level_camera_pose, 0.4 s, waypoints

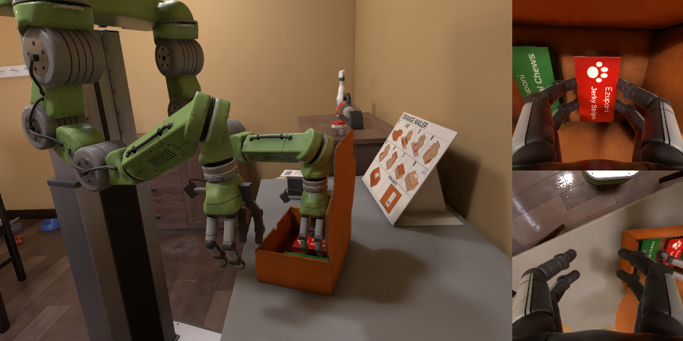R -51 321 561, 14 99 5, 44 -10 89, 60, tips 19 -38 147, 18 38 146, -18 38 146, -18 -38 147. L 125 436 764, 0 100 0, 40 0 92, 51, tips 19 32 146, 18 -35 146, -18 -34 146, -18 33 146. Base. Camera 1255, -2 29 96, 100 7 0
R487580390514599505544490589060t500500500i500500500m500500500r500500500 L531609441500600500540500592051t500500500i500500500m500500500r500500500 B500500500

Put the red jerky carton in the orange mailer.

L531609441500600500540500592055t500503500i500499500m500499500r500503500
